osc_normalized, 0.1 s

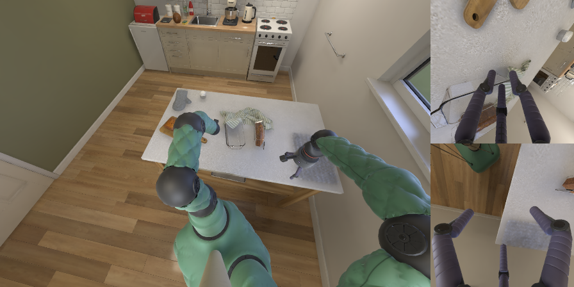R 490 76 311, 0 0 -100, 0 100 0, 102. L 382 605 142, 37 46 -81, -20 89 41, 29. Camera 14 61 974, 31 45 -84, 82 -57 0

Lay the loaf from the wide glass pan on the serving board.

[0.000, 0.000, 0.000, 0.000, 0.000, 0.000, -1.00, 0.033, -0.041, -0.012, 0.001, -0.015, -0.012, 0.51]
